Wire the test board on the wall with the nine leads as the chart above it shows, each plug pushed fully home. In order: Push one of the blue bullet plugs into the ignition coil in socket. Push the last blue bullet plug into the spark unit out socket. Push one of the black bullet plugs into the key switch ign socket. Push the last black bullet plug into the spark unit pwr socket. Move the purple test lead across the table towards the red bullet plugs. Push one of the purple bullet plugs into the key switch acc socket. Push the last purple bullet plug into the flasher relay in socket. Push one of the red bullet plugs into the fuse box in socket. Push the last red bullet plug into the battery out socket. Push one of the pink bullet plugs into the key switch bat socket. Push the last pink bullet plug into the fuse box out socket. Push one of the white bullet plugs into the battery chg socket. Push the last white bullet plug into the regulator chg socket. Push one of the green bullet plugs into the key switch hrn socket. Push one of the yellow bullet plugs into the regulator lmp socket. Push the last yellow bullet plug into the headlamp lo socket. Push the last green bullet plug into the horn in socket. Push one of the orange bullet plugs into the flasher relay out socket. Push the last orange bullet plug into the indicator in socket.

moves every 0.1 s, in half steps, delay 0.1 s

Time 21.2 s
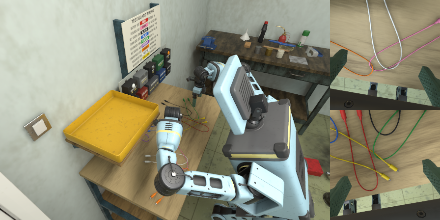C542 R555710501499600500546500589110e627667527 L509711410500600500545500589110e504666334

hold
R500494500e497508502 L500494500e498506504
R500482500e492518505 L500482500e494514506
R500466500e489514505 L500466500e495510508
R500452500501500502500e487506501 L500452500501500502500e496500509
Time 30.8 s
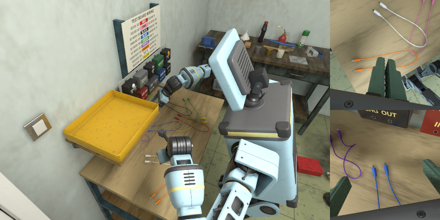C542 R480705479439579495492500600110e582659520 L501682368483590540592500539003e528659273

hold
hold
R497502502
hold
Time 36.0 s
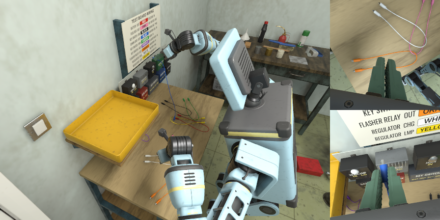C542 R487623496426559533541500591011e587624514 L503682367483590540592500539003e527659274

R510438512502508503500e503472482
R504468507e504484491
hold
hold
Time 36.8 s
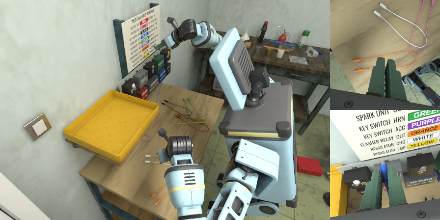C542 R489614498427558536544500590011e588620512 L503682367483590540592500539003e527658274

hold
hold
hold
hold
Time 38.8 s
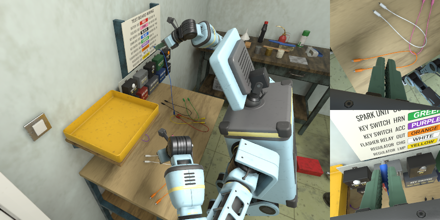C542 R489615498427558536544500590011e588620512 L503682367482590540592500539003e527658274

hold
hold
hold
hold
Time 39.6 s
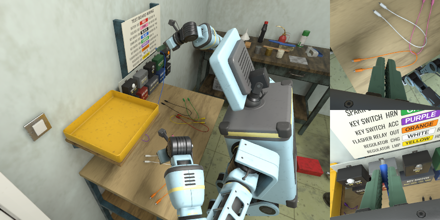C542 R491620503427558536544500590011e590623515 L503682367483590541592500539003e527658274

R548592579495500492500
R548594579495500492500e568554554
R548592579497500492500e567550545
R549592578497500492500e568552540
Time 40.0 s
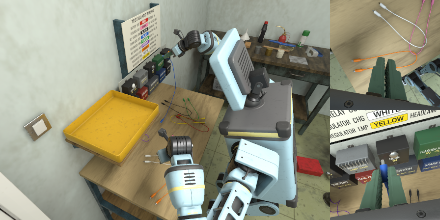C542 R503642522431564534544500590011e607637530 L503682367483590540592500539003e527659274

R549590578495500492500e569552534
R548592579495500492500e565550528
R546592577496500490500e563546521
R546594577496500490500e563542517
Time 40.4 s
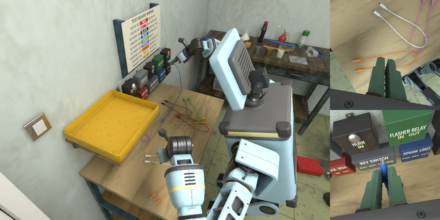C542 R512659536434568532544500590011e617645535 L503682367482590541592500539003e527659274

R548592579497500492500e561540511
R550590579497500492500e555536508
R549588578496500493500e553532505
R548592579496500493500e546530502
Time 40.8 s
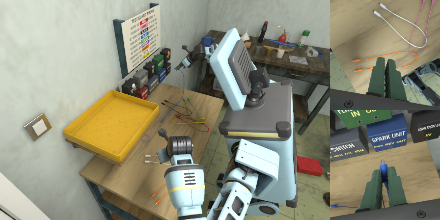C542 R524681555439574530544500590011e633656538 L503682367483590540592500539003e527659274

R546588580496500493500
R543590579497500492500
R530588578498500494500
R510574572498500497500
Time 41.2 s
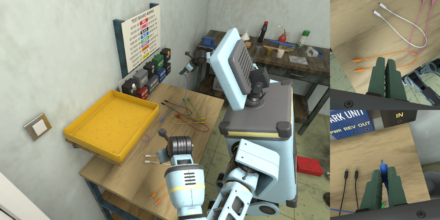C542 R532700572443577527543500590011e639661538 L503682367483590540592500539003e527658274

R481550552
R463528531501502497500
R471510514
hold
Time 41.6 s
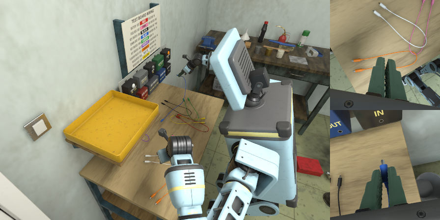C542 R527708580444578527544500590011e631663538 L502682367483590540592500539003e527658274

hold
hold
hold
R486500509
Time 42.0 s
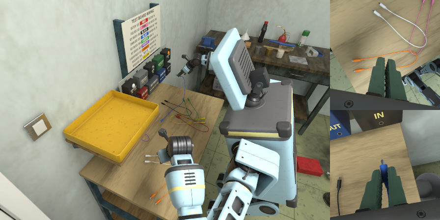C542 R527708580444578527544500590011e631663538 L503682367482590540592500539003e527658274

R476500518
R469500522e458496498
R470500524e460494497
R470498524
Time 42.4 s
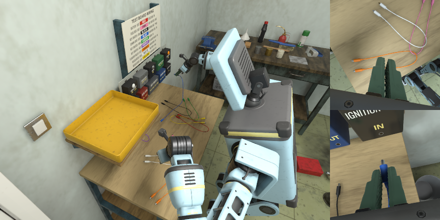C542 R522708583444579527544500590011e625663538 L503682367482590540592500539003e527658274

R470500524
R471498518
R477502512
R482500509
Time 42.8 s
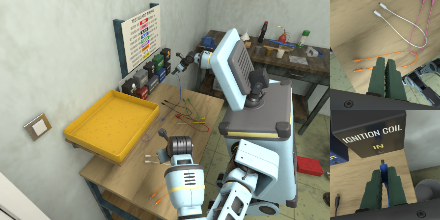C542 R516708588444579527544500590011e615664537 L503682367482590540592500539003e527659274

R486500509
R485500507
R484500508501500502500
R482498509502500503500
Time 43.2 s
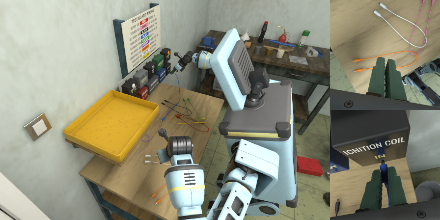C542 R513708589444579527544500590011e610664536 L503682367482590540592500539003e527659274

R480498510503500505500
R475498513504500507500
R474498514
hold
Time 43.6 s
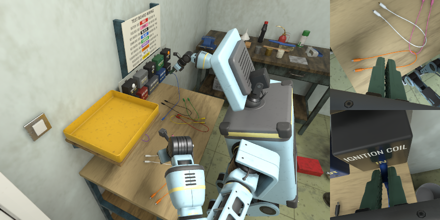C542 R511708590444578527543501590011e607665535 L503681367482590541592500539003e527659274

R480498513
R488498507503502505500
R496498505502502503500
R499498503501500502500
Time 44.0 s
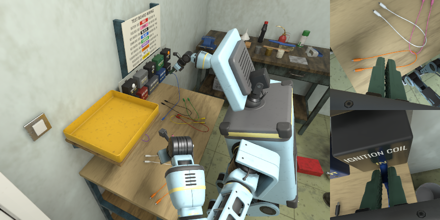C542 R511708590444578527544501590011e608664535 L503682367482590540592500539003e527659274

R498498501
R498498501
hold
R498498501500500500500
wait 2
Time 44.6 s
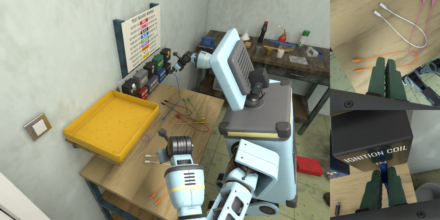C542 R511708590444578527544501590011e608664535 L503682367482590540592500539003e527659274

R500498500501500502511
hold
hold
hold
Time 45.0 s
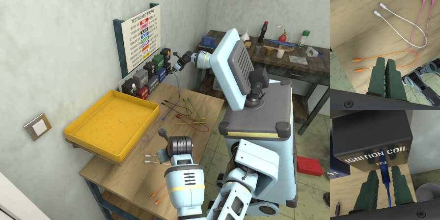C542 R511708590443578527544500590022e609664535 L503682367482590540592500539003e527659274

R504498500
R521486492
R534474476500498500500
R536476441500484500500e571484514
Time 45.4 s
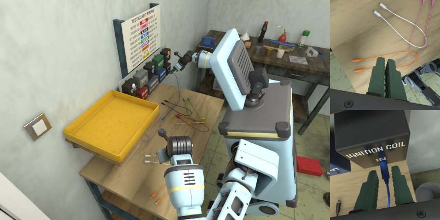C542 R514706589443578527544500590022e611664536 L502682367483590540592500539003e527659274

R525490408499468498509e566490510
R503510389499456498500e544502505
R483528380499446498500e515514502
R471536379499440498500e494518499
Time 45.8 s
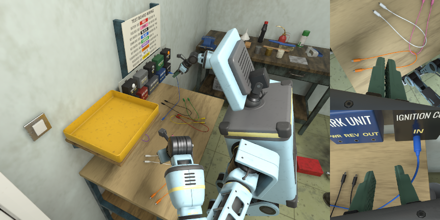C542 R517705569439578513520500598031e624662538 L503682367482590540592500539003e527659274

R469538380500438500500e482520497
R470540382500438500500e473520495
R474540384500440500500
R477540382499438498500
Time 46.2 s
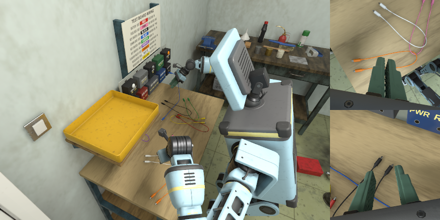C542 R511713544440578485475500597031e621666538 L503682367483590540592500539003e527659274

R477538382500438500500
R480540382500440500500
R482544386502442499500e441522481
R483548395502448499500e438522477
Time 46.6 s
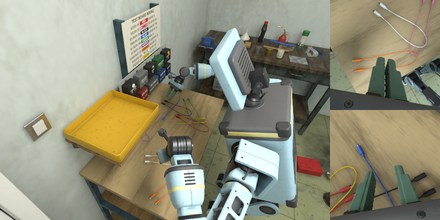C542 R506723516455579458432500573031e608673534 L503682367482590540592500539003e527659274

R483552409500458500500e445526476
R485556439500476500500
R488548470500490500500
R494530490
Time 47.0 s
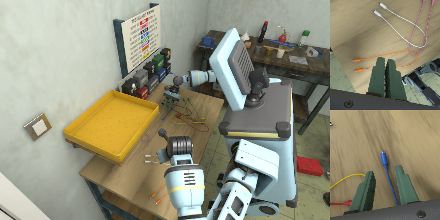C542 R503733502465579449418500557031e600678531 L503682367483590540592500539003e527659274

R499510498
hold
hold
R495512492500500500494
